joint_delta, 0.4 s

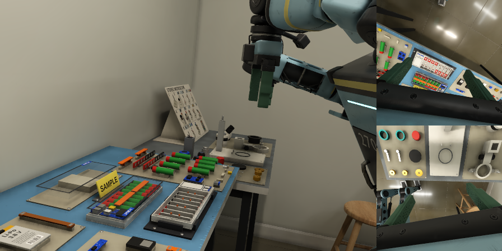R joints 133 -4 76 115 72 98 67, 303 -543 207, 0 0 -100, 0 -100 0, 110. L joints 151 32 -94 101 -63 97 -110, 461 131 272, 0 0 -100, 0 100 0, 110. Torso joints 353. Base. Camera 609 902 341, 0 -98 -18, -100 -2 9

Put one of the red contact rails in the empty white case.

R500503501499501500499500 L501498500500501500501500 B543451406
